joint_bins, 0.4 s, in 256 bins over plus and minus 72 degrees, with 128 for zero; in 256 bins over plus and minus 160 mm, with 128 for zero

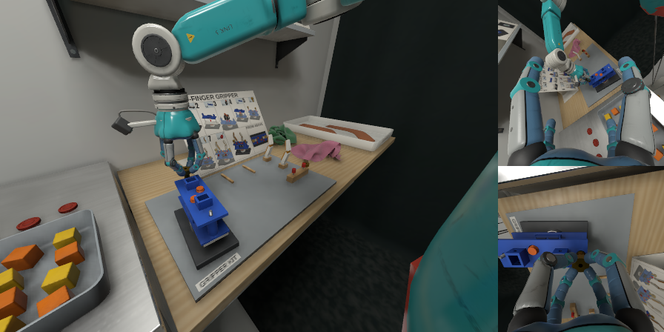R joints 88 45 -94 91 -84 69 -66, 484 -175 1002, -1 0 -100, 60 -80 -1, 18, tips 0 -16 123, 16 0 123, 0 15 123, -16 0 122. L joints 51 42 -16 111 -75 77 -114, 419 92 1265, 0 -89 -46, -100 -1 0, 126, tips 0 73 123, 73 0 123, 0 -73 123, -73 0 123. Torso joints 558. Base. Head -42 28. Camera 144 -61 1181, 66 -59 -47, -67 -74 0

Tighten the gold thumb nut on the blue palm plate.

129 128 127 128 128 127 203 6 128 128 128 128 128 128 128 128 128 128 128 128 128 128 128 128 128 128 128 255 128 128 128 128 128 128 128 128 128 128 128 128 128 128 128 128 128 128
